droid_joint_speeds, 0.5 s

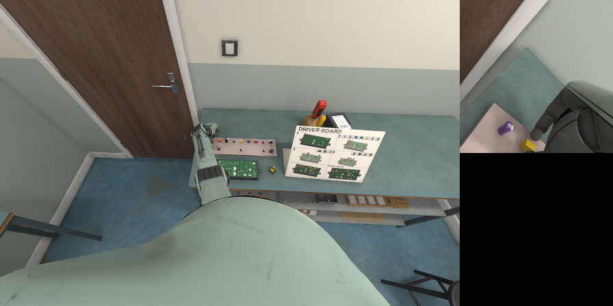R joints -29 36 39 -31 -44 35, 736 280 36, 7 -16 -98, 99 12 5, 7, tips 19 38 148, 21 74 150, 8 53 90, -14 48 79. Torso joints 790. Base. Camera 98 16 936, 52 12 -84, 23 -97 0

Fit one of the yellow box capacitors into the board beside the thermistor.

[0.00, 0.01, -0.04, -0.01, 0.02, 0.02, 0.94, 0.000, 0.002, 0.001, 0.001, -0.002, 0.001, 0.000, 0.000, 0.000, 0.000, 0.000, 0.000, 0.000, 0.000, 0.000, 0.000]
